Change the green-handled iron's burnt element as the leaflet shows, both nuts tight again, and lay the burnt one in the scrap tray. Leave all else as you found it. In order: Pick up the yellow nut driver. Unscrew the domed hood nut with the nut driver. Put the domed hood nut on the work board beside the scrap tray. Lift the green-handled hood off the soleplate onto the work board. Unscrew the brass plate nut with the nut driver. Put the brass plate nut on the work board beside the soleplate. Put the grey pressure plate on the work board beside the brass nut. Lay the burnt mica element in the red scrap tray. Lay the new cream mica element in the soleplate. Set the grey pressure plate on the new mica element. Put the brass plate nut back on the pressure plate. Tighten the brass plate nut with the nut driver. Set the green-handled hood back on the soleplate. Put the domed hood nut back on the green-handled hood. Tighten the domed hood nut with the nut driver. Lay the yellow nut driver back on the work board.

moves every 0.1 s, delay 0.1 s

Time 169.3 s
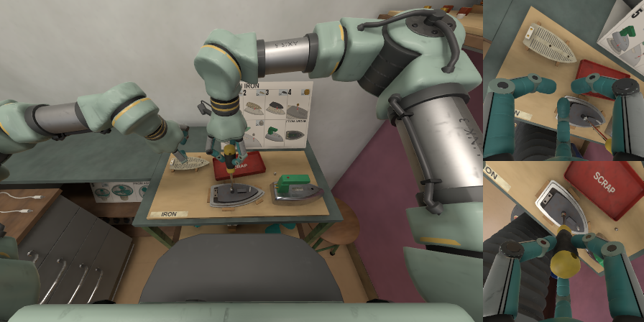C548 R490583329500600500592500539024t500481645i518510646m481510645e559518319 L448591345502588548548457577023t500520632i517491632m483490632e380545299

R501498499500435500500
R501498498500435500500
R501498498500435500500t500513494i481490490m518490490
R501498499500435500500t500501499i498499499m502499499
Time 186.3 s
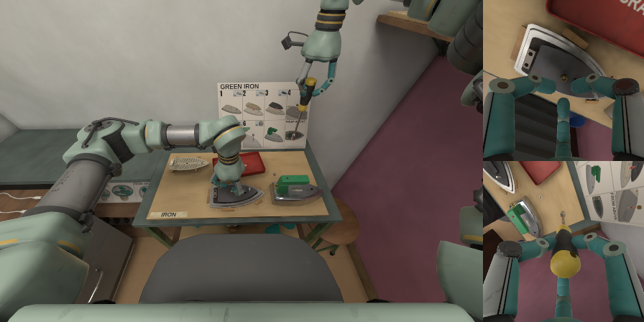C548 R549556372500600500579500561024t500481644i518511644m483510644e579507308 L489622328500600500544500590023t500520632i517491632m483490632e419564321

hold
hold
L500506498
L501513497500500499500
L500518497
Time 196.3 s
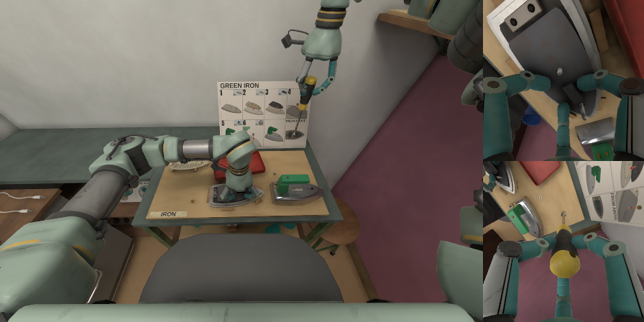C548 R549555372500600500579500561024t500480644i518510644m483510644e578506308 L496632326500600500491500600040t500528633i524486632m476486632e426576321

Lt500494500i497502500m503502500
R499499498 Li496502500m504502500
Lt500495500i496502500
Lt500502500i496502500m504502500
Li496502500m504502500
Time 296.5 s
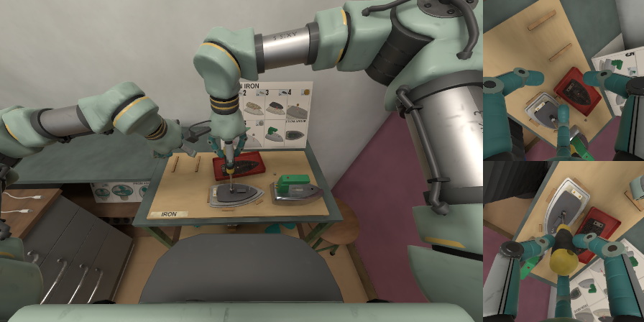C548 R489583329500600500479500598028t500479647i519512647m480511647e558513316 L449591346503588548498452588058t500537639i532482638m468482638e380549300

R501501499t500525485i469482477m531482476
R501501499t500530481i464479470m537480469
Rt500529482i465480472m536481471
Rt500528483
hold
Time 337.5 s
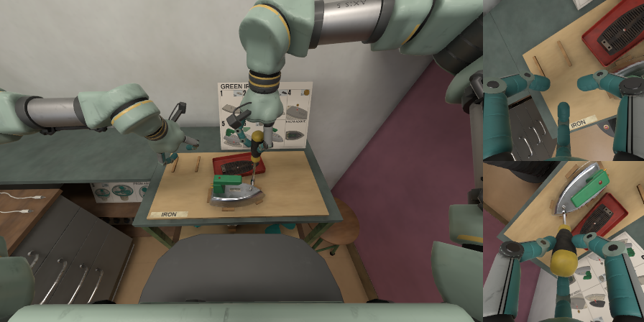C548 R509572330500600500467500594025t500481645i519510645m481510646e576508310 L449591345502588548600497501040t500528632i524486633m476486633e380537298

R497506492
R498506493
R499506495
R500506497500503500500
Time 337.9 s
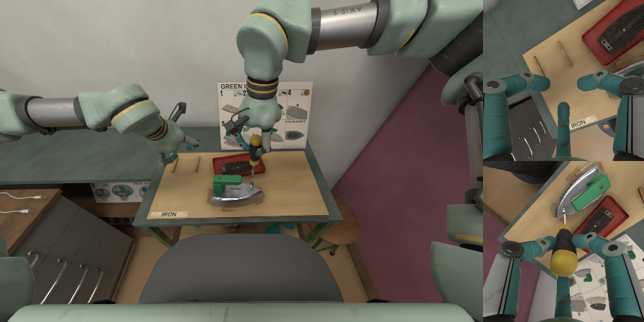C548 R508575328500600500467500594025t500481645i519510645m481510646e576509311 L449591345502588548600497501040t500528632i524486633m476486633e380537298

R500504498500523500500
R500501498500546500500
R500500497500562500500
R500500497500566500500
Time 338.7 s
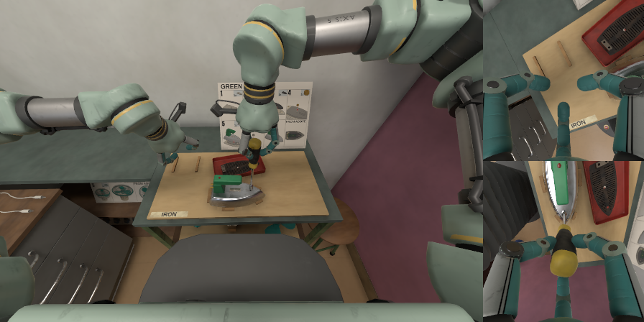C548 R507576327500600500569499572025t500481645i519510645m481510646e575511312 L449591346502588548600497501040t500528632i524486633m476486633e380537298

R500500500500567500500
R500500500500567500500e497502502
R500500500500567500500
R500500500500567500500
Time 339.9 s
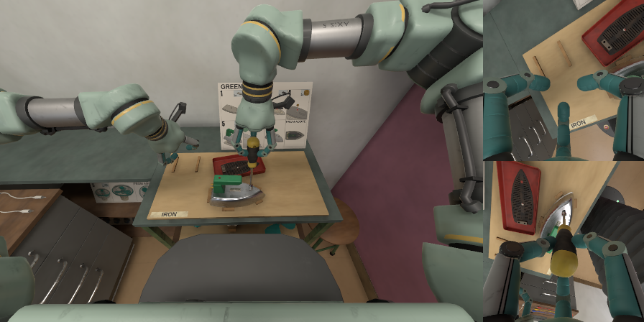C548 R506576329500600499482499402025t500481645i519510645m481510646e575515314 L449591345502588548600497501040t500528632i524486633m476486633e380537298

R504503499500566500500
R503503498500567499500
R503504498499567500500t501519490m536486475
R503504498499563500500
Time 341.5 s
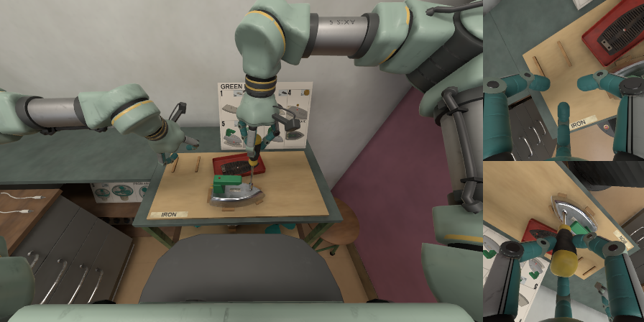C548 R507574329499600499405499470025t500481645i519510645m482510646e576516314 L449591345502588548600497501040t500528632i524486633m476486633e380537298

R499498498500435501500
R499499498500435501500
R499499497500435500500
R500499497501435500500
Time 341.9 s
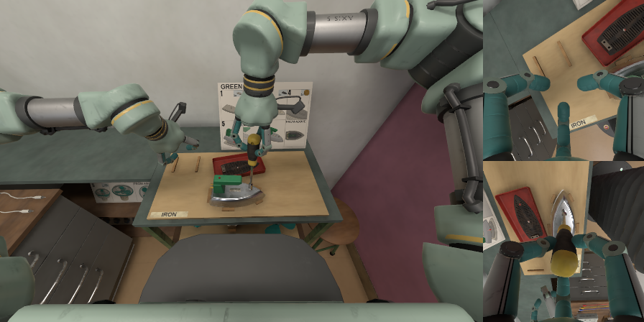C548 R506574329500600498457498410025t500481645i519510645m482510646e575514314 L449591345502588548600497501040t500528632i524486633m476486633e380537298

R500498497501434500500
R500498497500434501500
R500498497500435500500
R501499497500435500500
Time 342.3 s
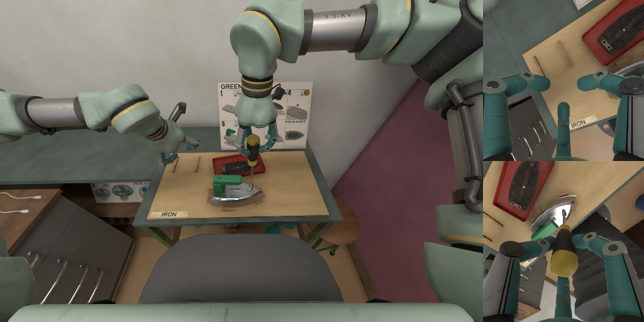C548 R506574328500600499539499408025t500481645i519510645m482510646e574512313 L449591345502588548600497501040t500528632i524486633m476486633e380537298

R502499496500435500500
R502498496500435501500
R502498497500435501500
R503498497500435500500
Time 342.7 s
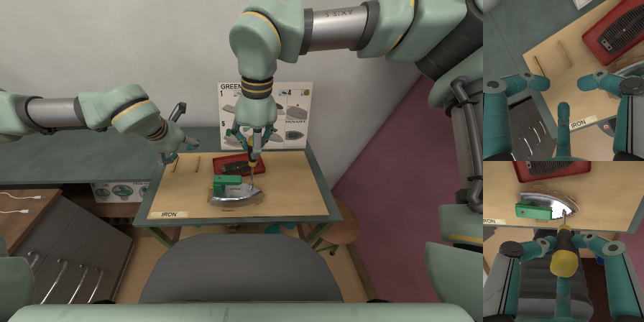C548 R506574328501600500594499467025t500481645i519510645m482510646e574511312 L449591345502588548600497501040t500528632i524486633m476486633e380537298

R503499498500434500500t501519490
R503499498500434500500t501519490
R503499499500435501500t501519490
R504498499500435500500t501519490i462484471
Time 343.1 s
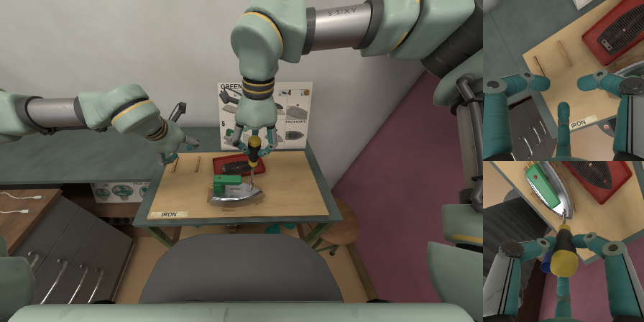C548 R506574327501600500588499548025t500481645i519510645m482510646e574509312 L449591345502588548600497501040t500528632i524486633m476486633e380537298

R504498500500435500500t501519490
R503498500500435500500t501519490
R502499500500435500500t501519490
R502499500500438500500t501519490
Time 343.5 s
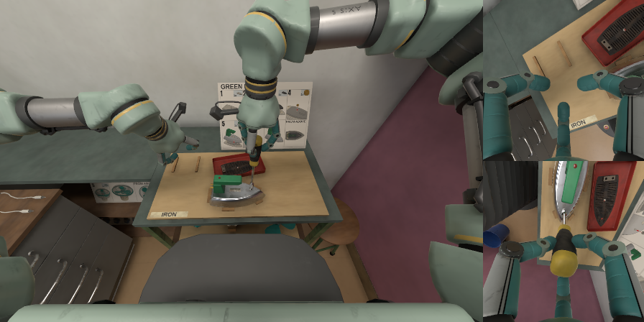C548 R507574328500600501524499597025t500481645i519510645m481510646e575509311 L449591345502588548600497501040t500528632i524486633m476486633e380537298

R502499500500457500500t501519490
R501498499t501519490
Rt501519490
Rt501519490
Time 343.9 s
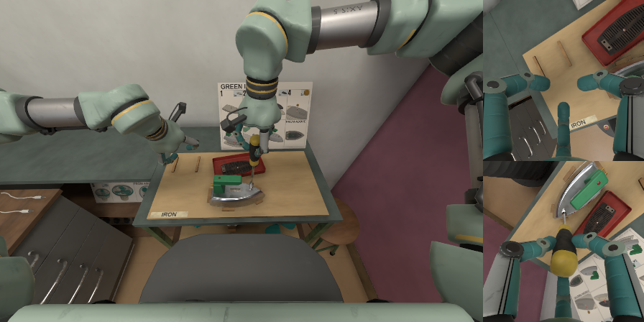C548 R508574328500600501476499597025t500481645i519510645m481510646e576508311 L449591345502588548600497501040t500528632i524486633m476486633e380537298

R501499498500500500500t501519490
Rt501519490
R501499498t501519490
R500498498t501519490
Rt501519490
Rt501519490
Rt501519490
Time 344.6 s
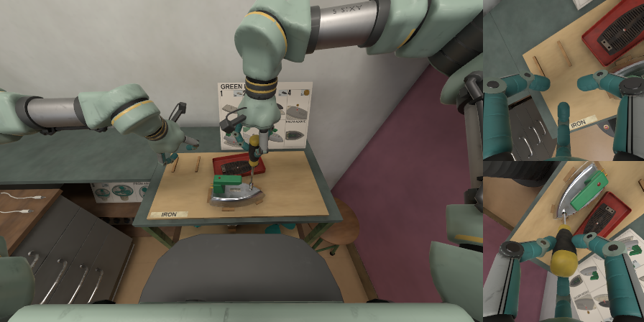C548 R507574328500600501476499597025t500481645i519510645m481510646e575508311 L449591345502588548600497501040t500528632i524486633m476486633e380537298

R501499498t501519490
Rt501519490
Rt501519490
R501501499t501519490
R500504499t501519491
R501505499t501519491
R501504499500503500500t501519490
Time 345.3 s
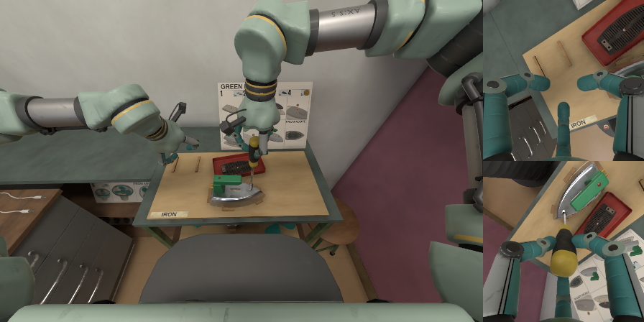C548 R507575328500600501476499597025t500481645i519510645m481510646e575509311 L449591345502588548600497501040t500528632i524486633m476486633e380537298

R501502499500523500500t501519490i463485472
R500501498500544500500t501518491i463485473m536487476
R499499498500559500500t501517491m535487477
R498499498500563501500t501517491i464485474
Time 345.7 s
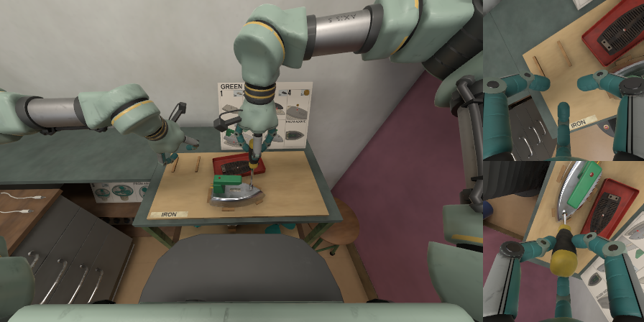C548 R507576328501600500511500599025t500481645i519510645m482510646e575510312 L449591345502588548600497501040t500528632i524486633m476486633e380537298

R498498498500565501500t501517491i464486474
R499499498500565500500t501517491
R500499498500565500500t501517491
R500499499500564500500t501517491
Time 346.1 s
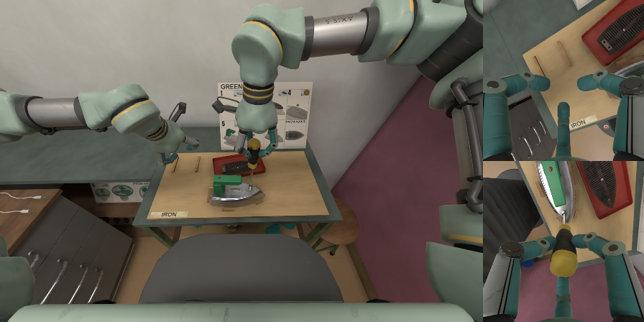C548 R506576327500600500580500559025t500481645i519510645m481510646e575511312 L449591345502588548600497501040t500528632i524486633m476486633e380537298

R501498499500564500500t501517491
R501498500500564500500t501517491
R501499501500565500500t501517491
R501499501500565500500t501517491
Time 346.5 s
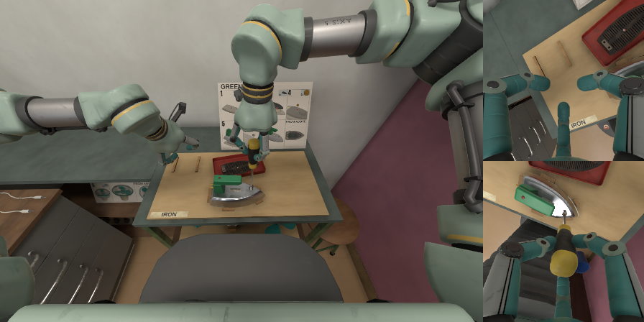C548 R506576328500600499598500482025t500481645i519510645m481510646e575512313 L449591345502588548600497501040t500528632i524486633m476486633e380537298

R501499501500565500500t501517491
R501499501500564500500t501517491
R501499501500564500500t501517491
R501499500500564500500t501517491
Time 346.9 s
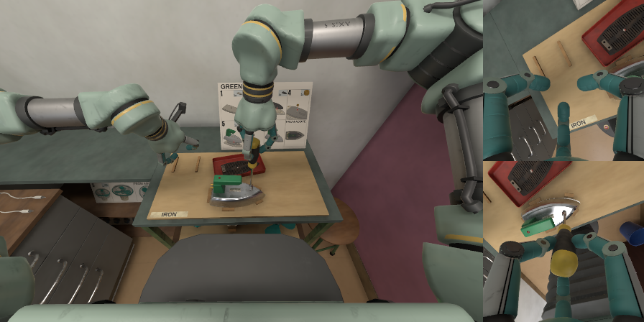C548 R506576329500600499553500415025t500481645i519510645m481510646e575514314 L449591345502588548600497501040t500528632i524486633m476486633e380537298

R501499499500565500500t501517491
R502500498500565500500t501517491
R503500498500565500500t501517491
R503501498500564500500t501517491
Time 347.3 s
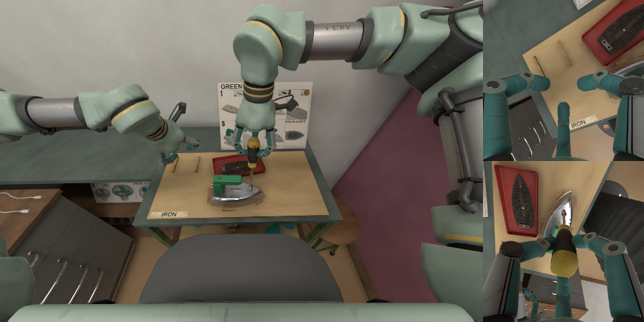C548 R506576329499600500473500404025t500481645i519510645m481510646e575516315 L449591345502588548600497501040t500528632i524486633m476486633e380537298

R503501498499564500500t501517491m535487476
R504502498499564500500t501517491
R504502499499565500500t501518491i463485473
R503502499500561500500t501518491m536486476
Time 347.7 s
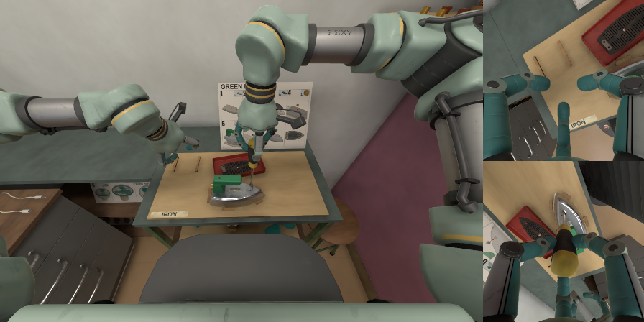C548 R507577329499600500411499454025t500481645i519510645m482510646e577519316 L449591345502588548600497501040t500528632i524486633m476486633e380537298

R502502499500542500500t501518490i463485472m536486475
Rt501518491
Rt501518491i463485473
Rt501518490
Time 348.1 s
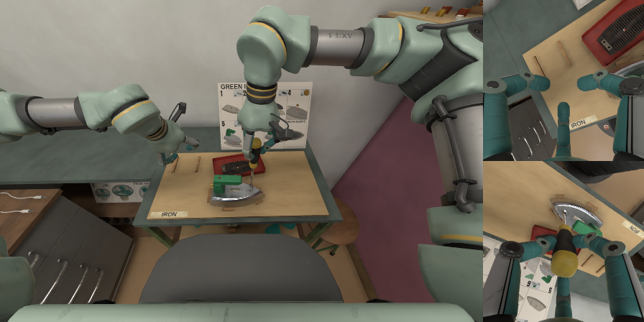C548 R507577329499600501400499499025t500481645i519510645m482510646e577521316 L449591346502588548600497501040t500528632i524486633m476486633e380537298

Rt501518490
R502501499t501518491
R501496499t501518491i462485472
R501491498500496500500t501519490i462484471m537485474
R500491499500476500500t501519490
R500493499500455501500t501519491i462485472
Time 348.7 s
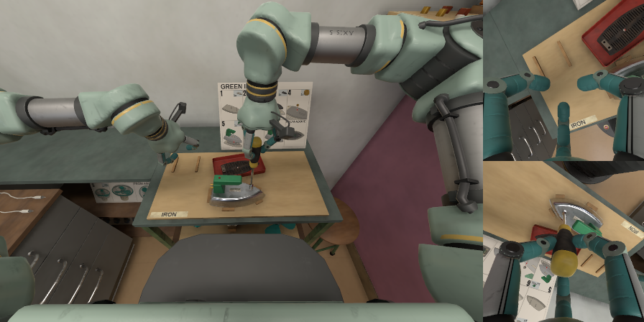C548 R507575329499600500400499496025t500481645i519510645m482510646e577520316 L449591345502588548600497501040t500528632i524486633m476486633e380537298

R499497499500441500500t501518491m536486475
R499498500501437500500t501518490
R499498500501436500500t501518491i463485473
R499499499500435501500t501518491m536486476
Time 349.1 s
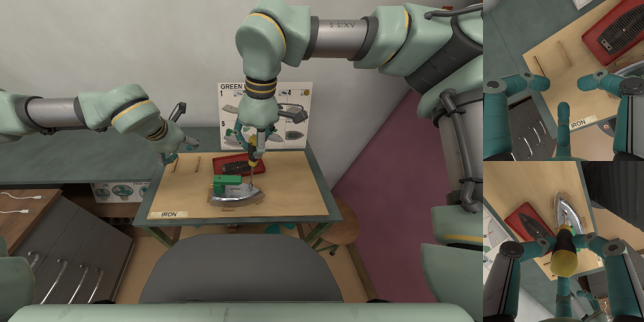C548 R507574329499600500428499430025t500481645i519510645m481510646e576517315 L449591345502588548600497501040t500528632i524486633m476486633e380537298

R499498498500435500500t501518491
R499498498500435500500t501518491
R499498498501436500500t501517491m535486476
R499499497500436500500t501517491i463486474
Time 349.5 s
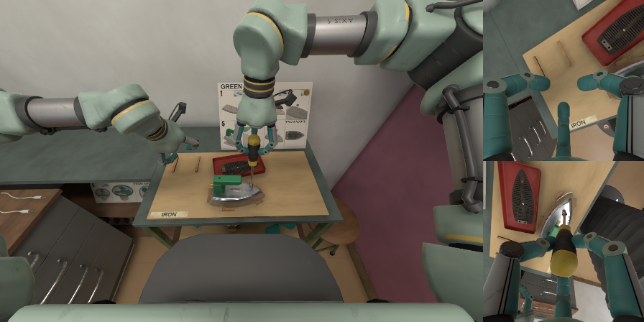C548 R506574329499600499503499400025t500481645i519510645m481510646e575515314 L449591345502588548600497501040t500528632i524486633m476486633e380537298

R500499497500436500500t501517491m535487476
R501499497500436500500t501518491
R501498497500436501500t501518491i463485473
R501498497500435501500t501518491
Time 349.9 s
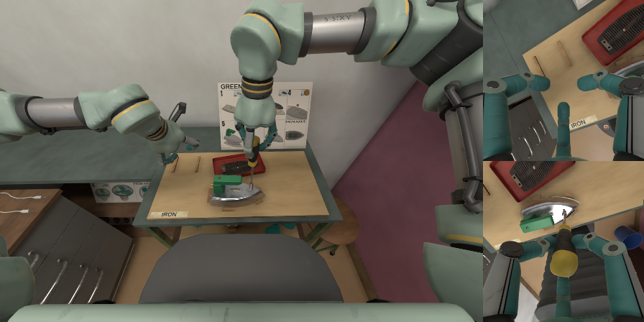C548 R506575328501600499575499434025t500481645i519510645m481510646e574513313 L449591345502588548600497501040t500528632i524486633m476486633e380537298

R501498497500435501500t501517491
R502499497501435500500t501517491
R502499497501436500500t501517491
R502498497500436500500t501518491
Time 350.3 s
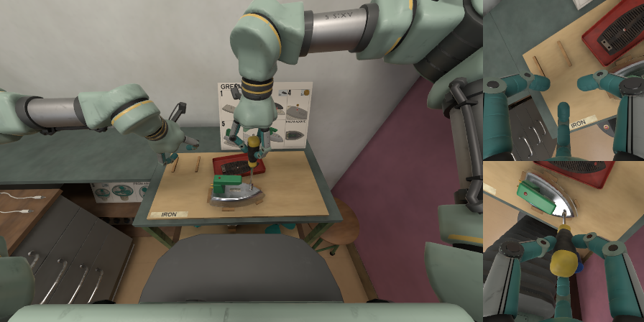C548 R506575328501600499599499511025t500481645i519510645m481510646e574511313 L449591345502588548600497501040t500528632i524486633m476486633e380537298

R502498497500436500500t501518491
R503498498500435500500t501518491
R503499498500435500500t501518491
R503499499500435500500t501517491
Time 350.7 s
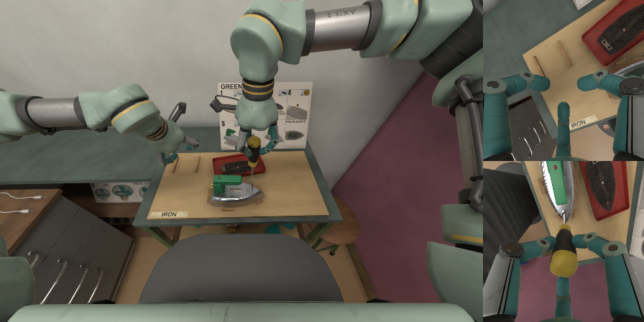C548 R506574327501600500560499580025t500481645i519510645m481510646e574510312 L449591345502588548600497501040t500528632i524486633m476486633e380537298

R503499499500436500500t501517491
R503498500500440501500t501517491i464486474
R502498499500459501500t501518491
R502498499500480500500t501518491i463485473
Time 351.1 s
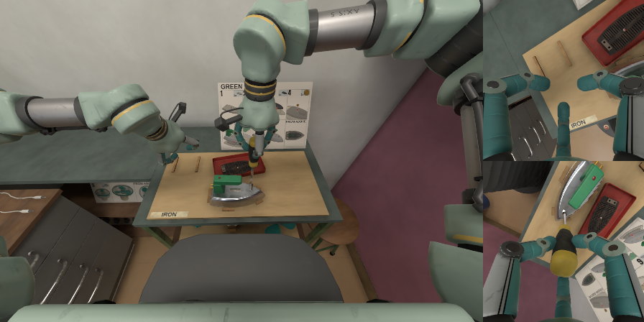C548 R507574328500600501485499599025t500481645i519510645m481510646e575509311 L449591345502588548600497501040t500528632i524486633m476486633e380537298

Rt502518491
Rt502518491
Rt502517491i463486474
Rt502517491
Rt502517491
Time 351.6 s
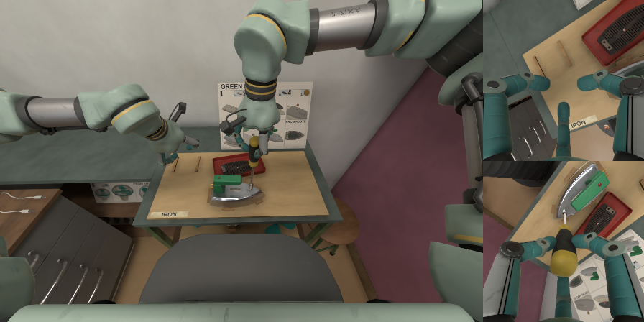C548 R507574328500600501476499597025t500481645i519510645m481510646e575509311 L449591345502588548600497501040t500528632i524486633m476486633e380537298

R500498499t502518491
Rt502518491
Rt502518491
Rt502517491
Rt502517491
Rt502517491
R501499499t502518491
R502501499t502518491
R502504499t502518491
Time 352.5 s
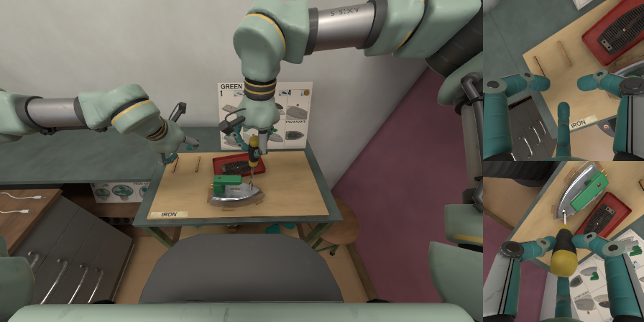C548 R507574328500600501476499597025t500481645i519511645m481510646e575509311 L449591345502588548600497501040t500528632i524486633m476486633e380537298

R502505499t502517491
R502505499500503500500t502517491
R501503499500522500500t502517491
R500501498500544500500t502518491
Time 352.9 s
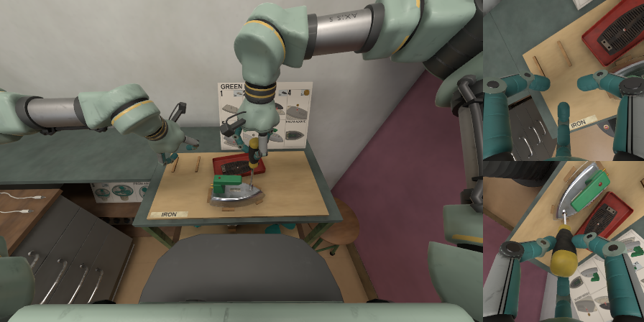C548 R507576328500600501477499597025t500481645i519510645m481510646e575510312 L449591345502588548600497501040t500528632i524486633m476486633e380537298

R499500498500559500500t502518491m536486476
R498500498500564500500t502518491
R498500499500565501500t502518491
R499500498500565501500t502517491
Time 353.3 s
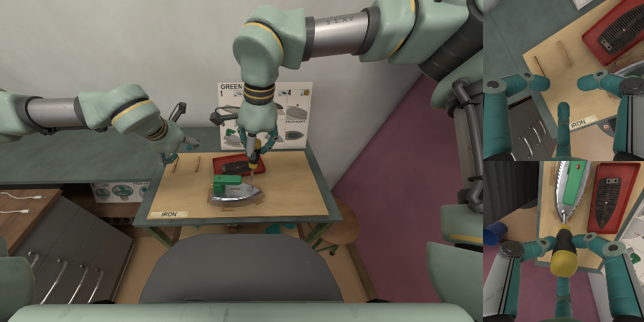C548 R507577328501600500540499592025t500481645i519511645m481510646e575511312 L449591345502588548600497501040t500528632i524486633m476486633e380537298

R500500498500564500500t502517491
R500500498500564500500t502517491
R500500500500564500500t502517491
R501500501500565500500t502518491
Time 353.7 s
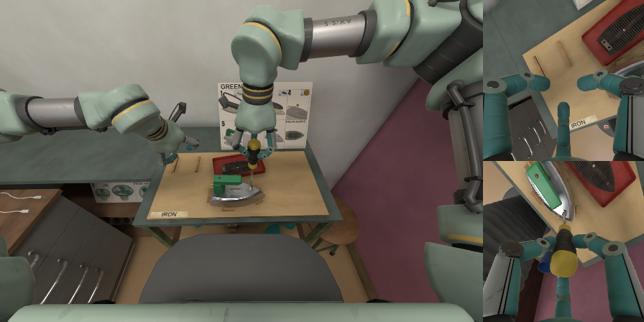C548 R506577327501600500594500533025t500481645i519510645m481510646e574512313 L449591345502588548600497501040t500528632i524486633m476486633e380537298

R502500501500565500500t502518491
R502500501500565500500t502518491
R501500501500564500500t502517491
R501500502500564500500t502517491
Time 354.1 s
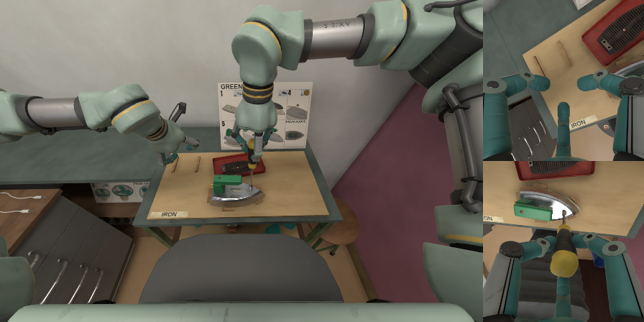C548 R506577328500600499588500453025t500481645i519511645m481510646e575514314 L449591345502588548600497501040t500528632i524486633m476486633e380537298

R501500501500564501500t502517491
R501500501500565501500t502517491
R502500499500565500500t502518491
R502501499500565500500t502518491
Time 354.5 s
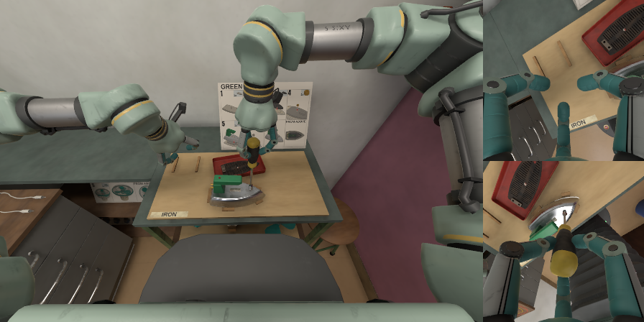C548 R506577329499600500525500403025t500481645i519510645m481510646e576517315 L449591345502588548600497501040t500528632i524486633m476486633e380537298

R503501498500564500500t502518491
R503501498499564500500t502517491
R504502498499564500500t502517491
R504502498500565500500t502517491
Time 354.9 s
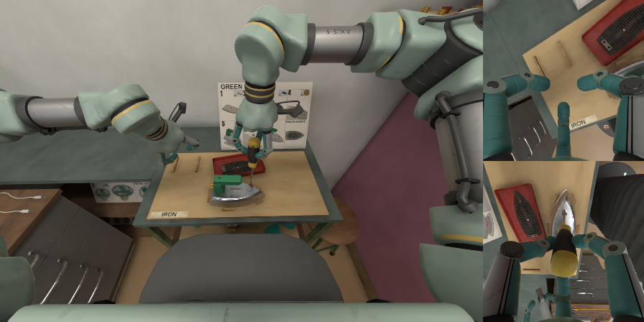C548 R507577329499600500446500416025t500481645i519510645m481510646e576519316 L449591345502588548600497501040t500528632i524486633m476486633e380537298

R504503498500565500500t502517491
R503503498500561500500t502518491i463485473m536486475
R503503499500541500500t502518491
R502503499500520500500t502518491
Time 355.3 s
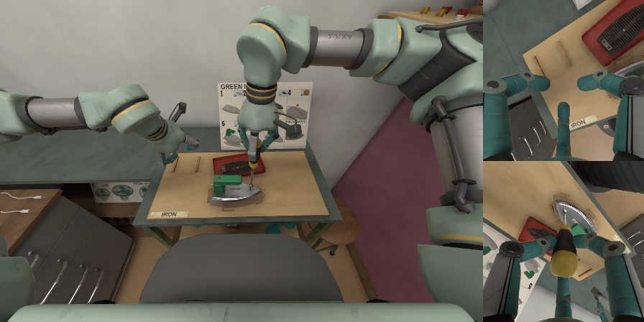C548 R507577329499600501402499482025t500481645i519510645m481510646e577522317 L449591346502588548600497501040t500528632i524486633m476486633e380537298

Rt502518491
Rt502518491
Rt502518491
R501502499t502518491
R501497499t502518491
R501491499500496501500t502518491
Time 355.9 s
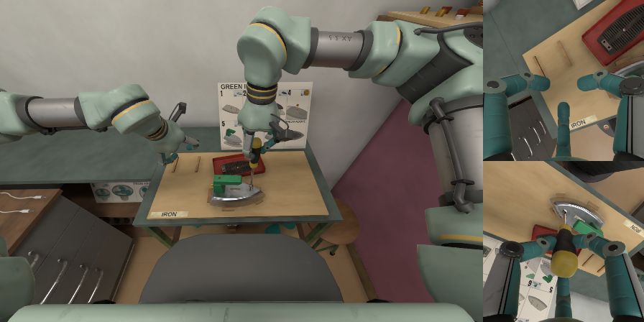C548 R508577329499600501400499500025t500481645i519510645m481510646e577522317 L449591346502588548600497501040t500528632i524486633m476486633e380537298

R501490500501477501500t502518491
R500492500501455501500t502518491i463485474
R500497499501440500500t502517491
R499498499501436500500t502517491m535486476
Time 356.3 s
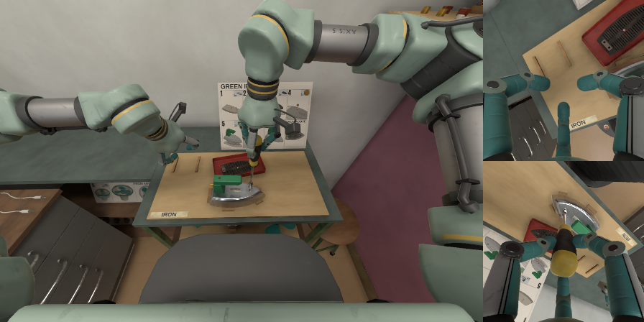C548 R507575329498600501403498474025t500481645i519510645m481510646e578520315 L449591345502588548600497501040t500528632i524486633m476486633e380537298

R498499499501436500500t502517491i464486474
R498498500501436500500t502517491
R498498499500436499500t502518491
R499498498500436499500t502518491
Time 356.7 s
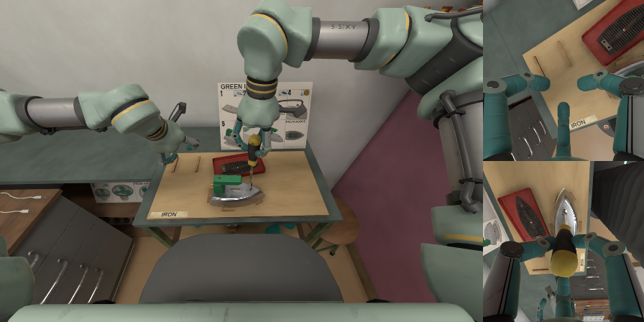C548 R507575329497600500453499412025t500481645i519510645m481510646e577518315 L449591345502588548600497501040t500528632i524486633m476486633e380537298

R499499497500435500500t502518491i463485474m536486475
R499499497501435500500t502517491
R499498496501435500500t502517491
R500498496500436500500t502517491i464486474m535487476
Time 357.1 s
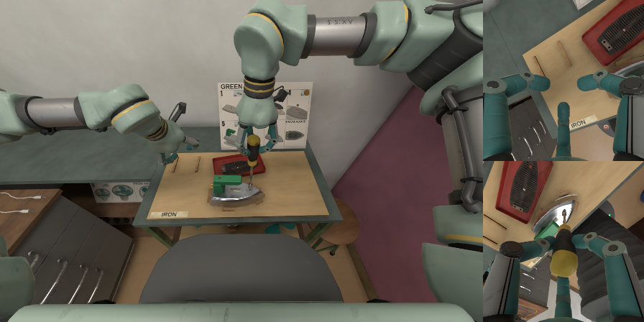C548 R506575329499600499533499406025t500481645i519510645m481510646e575515314 L449591345502588548600497501040t500528632i524486633m476486633e380537298

R501498496500436500500t502517491
R501499496500436500500t502518491
R501498496500435500500t502518491m536486475
R502499496500435500500t502518491i463485474
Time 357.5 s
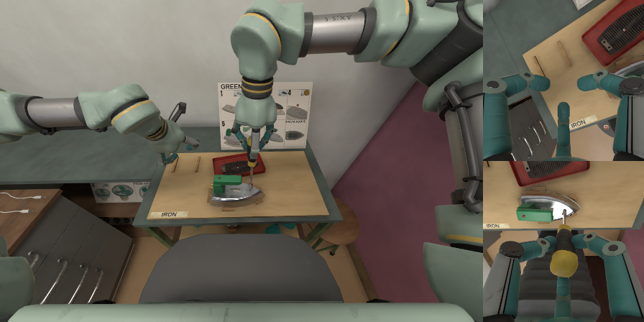C548 R506575328500600498592499460025t500481645i519510645m481510646e574513313 L449591345502588548600497501040t500528632i524486633m476486633e380537298

R503499497500436500500t502517491
R503499497500436500500t502517491
R503498498500436500500t502517491i464486474m535487476
R503498498500435500500t502517491
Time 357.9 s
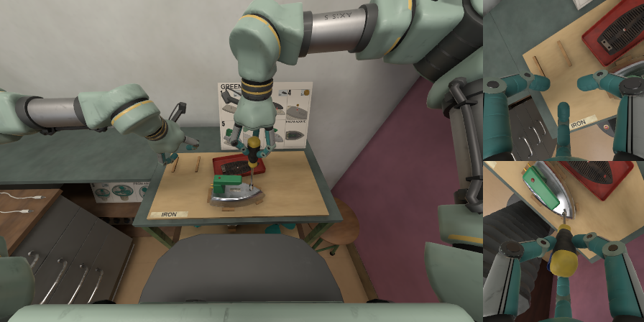C548 R506575327502600499592499540025t500481645i519510645m481510646e574511313 L449591345502588548600497501040t500528632i524486633m476486633e380537298

R503498498500435500500t502518491
R504499498500436501500t502518491m536486475
R504499499500436501500t502518491i463485474
R504498500501440500500t502517491
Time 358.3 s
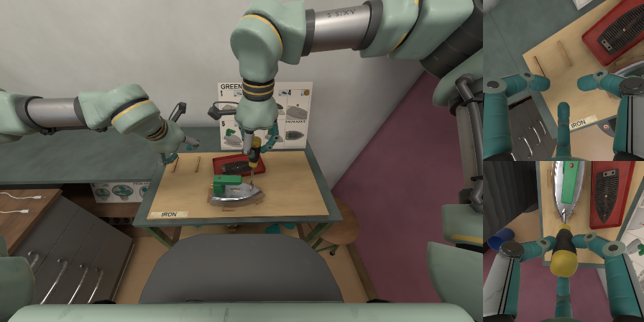C548 R507575327502600500533499595025t500481645i519510645m481510646e574509312 L449591345502588548600497501040t500528632i524486633m476486633e380537298

R502498500501458500500t502517491
Rt502517491i464486474m535487476
Rt502517491
Rt502518491
